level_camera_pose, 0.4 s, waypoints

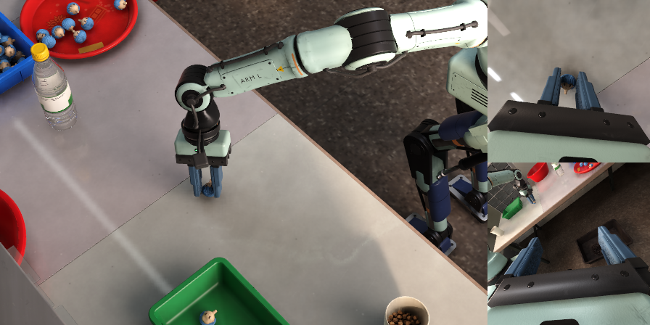R 378 1082 1524, -76 41 -50, -40 32 86, 94. L -105 1303 829, 3 95 -32, -99 8 13, 28. Camera 1333, -2 83 56, 100 3 0
R595770631424541450460532586094 L474826457503595468401508513028

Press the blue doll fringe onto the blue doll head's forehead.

R594770631 L474827457504595469401508513023
